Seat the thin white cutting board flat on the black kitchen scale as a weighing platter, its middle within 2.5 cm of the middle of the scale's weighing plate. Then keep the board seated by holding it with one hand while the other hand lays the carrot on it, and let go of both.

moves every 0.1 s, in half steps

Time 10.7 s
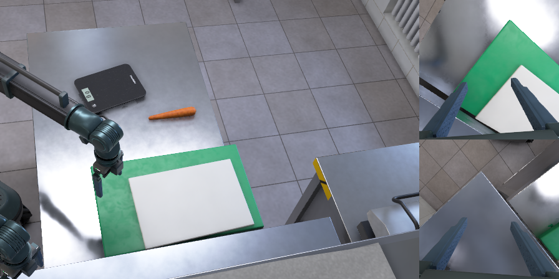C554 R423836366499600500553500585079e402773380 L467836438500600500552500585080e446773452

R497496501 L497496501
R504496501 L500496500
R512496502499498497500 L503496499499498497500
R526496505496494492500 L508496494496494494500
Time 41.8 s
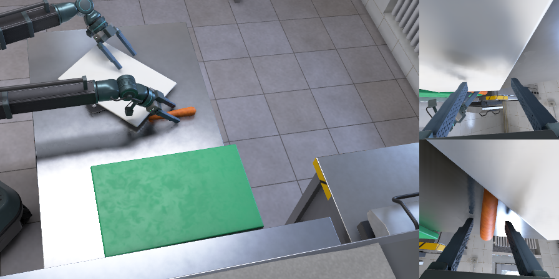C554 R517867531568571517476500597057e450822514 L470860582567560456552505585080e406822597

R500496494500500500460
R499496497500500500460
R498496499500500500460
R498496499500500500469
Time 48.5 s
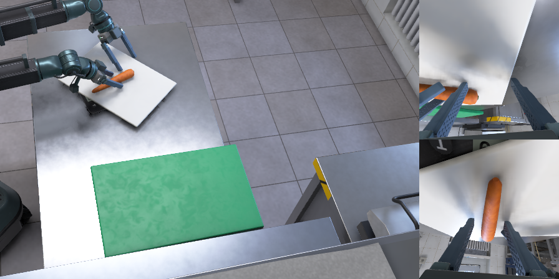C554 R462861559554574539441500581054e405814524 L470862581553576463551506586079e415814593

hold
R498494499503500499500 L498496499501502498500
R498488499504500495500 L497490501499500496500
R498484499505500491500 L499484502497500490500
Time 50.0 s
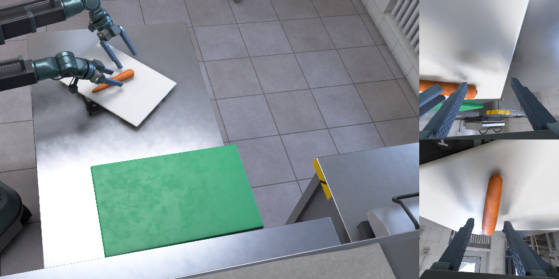C554 R462858559558570542441500581054e402814522 L470859582557572461552506585080e413814594

hold
hold
hold
R498492499 L496492499
R498480499e500484500 L496480499e498484499
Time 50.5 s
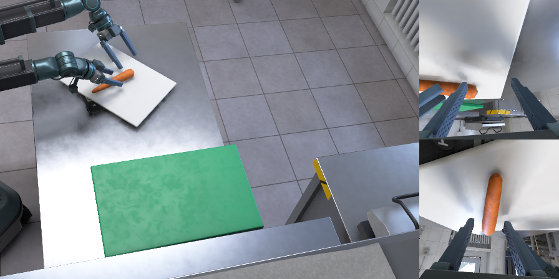C554 R462858559558570542441500581054e402814522 L470859582557572461552506585080e413814594

R498464499e500468500 L498464499e500468500
R496450499e498458499 L498448499e499458502
R496440499e495454496 L498438499e495454502
R498438499e495454496 L498438499e495454502
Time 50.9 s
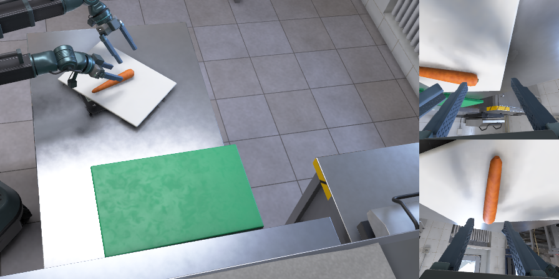C554 R462849559558569543441500581054e402806522 L470851582557572460552506585080e412806594

R498440499e499454497 L498440499e497454503
R498442499e500454500 L499442497e497454501
R498444499e500454500 L498444499e500454500
R498450499e504456501 L498450499e503456499
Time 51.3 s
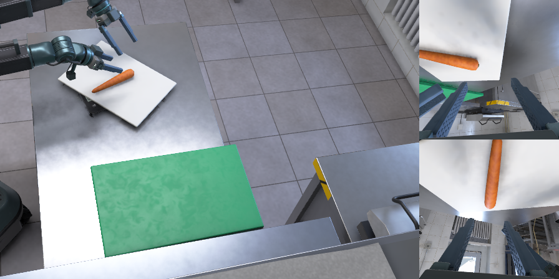C554 R462840559559568543441500581054e402795522 L470842582558571460552506585080e412795595

R498462499e507458504 L498460499e505458498
R498478499
hold
L498498499
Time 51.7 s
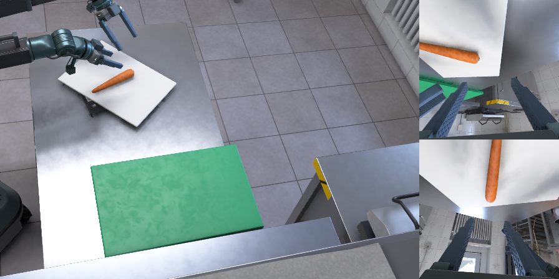C554 R462834559558570542441500581054e402790522 L470836582557572461552506585080e413790594

hold
hold
hold
hold
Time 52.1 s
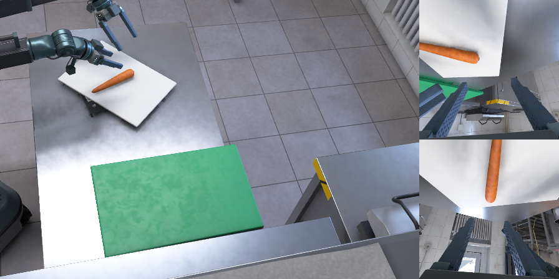C554 R462834559558570542441500581054e402790522 L470836582557572461552506585080e412790594

hold
hold
hold
hold
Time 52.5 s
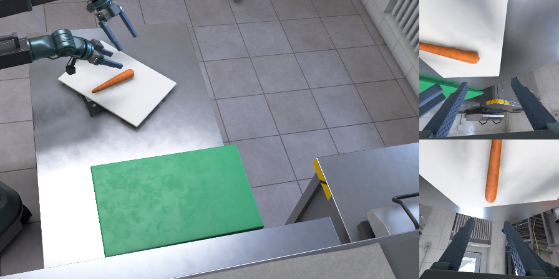C554 R462834559558570542441500581054e402790522 L470836582557572461552506585080e412790594

done
